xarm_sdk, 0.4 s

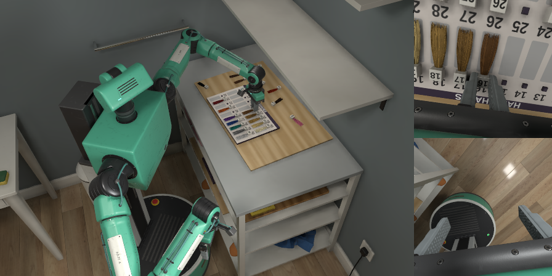R 425 -253 104, 1 -1 -100, -1 -100 1, 110. L 428 554 36, -1 -1 -100, -64 77 0, 17. Base. Camera 689 -875 1389, -24 64 -73, 96 28 -7
right.set_servo_cartesian([425.3, -253.1, 103.5, 179.4, -0.5, -0.6])
right.set_gripper_position(850)
left.set_servo_cartesian([427.5, 554.5, 36.2, -179.8, -1.0, -140.5])
left.set_gripper_position(134)
base.move(0.0, 0.0, 0.0)

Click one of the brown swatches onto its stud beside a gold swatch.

right.set_servo_cartesian([424.9, -253.5, 103.8, 179.5, -0.5, -0.6])
left.set_servo_cartesian([428.7, 554.0, 38.8, -179.8, -1.1, -140.5])
left.set_gripper_position(250)
base.move(0.0, 0.1, 0.0)
